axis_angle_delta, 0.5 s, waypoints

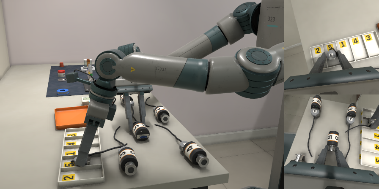R 658 -76 19, 8 48 -87, 99 -15 0, 32. L 874 61 31, 31 -10 -95, -32 -95 -1, 52. Camera 1010 756 421, -39 -87 -30, -91 40 1

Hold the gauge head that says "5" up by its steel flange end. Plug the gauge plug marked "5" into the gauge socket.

right position: 0.0 0.1 0.4; gripper: 0.1
left position: 0.0 0.0 0.3; rotation: -0.68 0.73 -0.01 0.2; gripper: 2.9
